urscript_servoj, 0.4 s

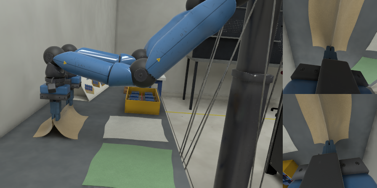R joints -13 38 61 0 -99 -79, 635 -85 873, -1 0 -100, 100 4 -1, 2. L joints -11 35 65 0 -101 -77, 628 105 873, 0 0 -100, -100 -3 0, 2. Torso joints 683. Base. Camera 332 923 1193, -2 -97 -25, -100 0 7
servoj([-0.2284, 0.6623, 1.0652, 0.0066, -1.7341, -1.3780]) # right
rq_move(249) # right
servoj([-0.1981, 0.6193, 1.1430, 0.0029, -1.7626, -1.3408]) # left
rq_move(249) # left
set_torso([0.683])
set_base([0.000, 0.000, 0.0000])

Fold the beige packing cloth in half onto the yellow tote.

servoj([-0.2284, 0.6581, 1.0644, 0.0055, -1.7289, -1.3786]) # right
rq_move(255) # right
servoj([-0.1976, 0.6176, 1.1379, 0.0021, -1.7558, -1.3417]) # left
rq_move(255) # left
set_torso([0.694])
set_base([0.000, 0.000, 0.0003])
